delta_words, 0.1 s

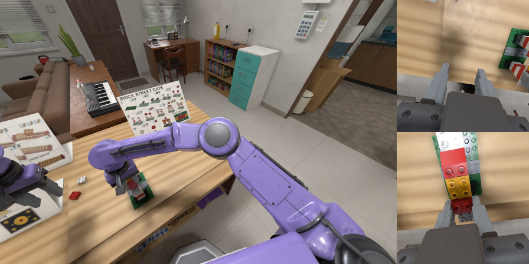R -273 533 238, 0 100 1, 78 0 62, 31. L -469 431 151, 1 100 0, 82 0 57, 45. Base. Camera 671, 0 70 71, 100 0 0

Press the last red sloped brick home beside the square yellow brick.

R left 1 away 3 cw 1 close 31 L right 0 B500500500
